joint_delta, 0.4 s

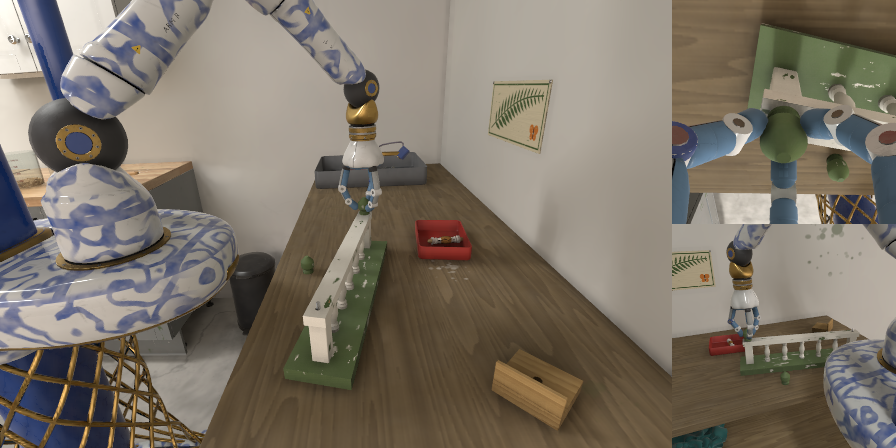R joints -35 38 -1 96 1 46 153, 467 278 133, 0 0 -100, -49 -87 0, 24, tips 0 -20 146, 17 10 146, -17 10 146. Torso joints 582. Base. Camera 448 -472 391, -6 92 -38, 100 4 -6

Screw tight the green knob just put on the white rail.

R524499532500471501378504t500497500i502501500m499501500 B500500500
